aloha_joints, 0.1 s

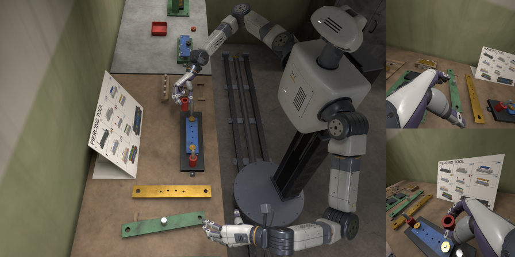R joints 45 80 -65 113 99 -19 34, 507 -252 175, 3 74 -67, 100 -3 1, 27, tips 14 26 124, 23 67 125, 6 68 125, -10 42 56, -22 42 51. L joints 12 44 13 100 82 -72 24, 545 341 227, 7 -77 -64, -100 -9 0, 96, tips 15 12 123, 21 -106 124, 4 -106 125, -13 -107 122, -28 -104 102. Torso joints 734. Base. Camera 788 676 1219, -21 -58 -79, -96 28 4
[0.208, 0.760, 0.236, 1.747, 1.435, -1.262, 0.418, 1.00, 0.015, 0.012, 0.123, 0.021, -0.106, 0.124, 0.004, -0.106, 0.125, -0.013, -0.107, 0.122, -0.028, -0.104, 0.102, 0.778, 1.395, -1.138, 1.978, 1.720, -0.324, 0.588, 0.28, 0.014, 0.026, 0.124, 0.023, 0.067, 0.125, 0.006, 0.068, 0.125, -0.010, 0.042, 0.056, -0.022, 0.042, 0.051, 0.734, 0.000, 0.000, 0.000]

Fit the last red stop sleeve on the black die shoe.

[0.210, 0.760, 0.234, 1.747, 1.434, -1.262, 0.419, 1.00, 0.015, 0.012, 0.123, 0.021, -0.106, 0.124, 0.004, -0.106, 0.125, -0.013, -0.107, 0.122, -0.028, -0.104, 0.102, 0.746, 1.548, -1.127, 2.078, 1.832, -0.274, 0.530, 0.12, 0.016, 0.048, 0.117, 0.022, 0.056, 0.122, 0.005, 0.056, 0.121, -0.010, 0.042, 0.056, -0.021, 0.041, 0.051, 0.734, 0.000, 0.000, 0.000]
